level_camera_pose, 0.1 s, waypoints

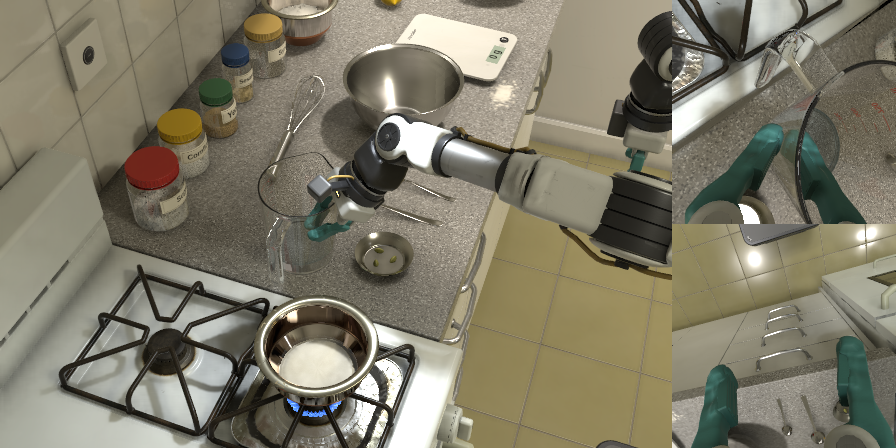R 382 733 805, 0 100 0, -36 0 -93, 72. L -38 833 802, -62 78 -4, -30 -20 93, 3. Camera 939, -1 72 70, 100 1 0
R596683451500600500464500407072 L490708451438578496470480593003

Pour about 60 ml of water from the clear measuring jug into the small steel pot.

L490708451438578497470480593000
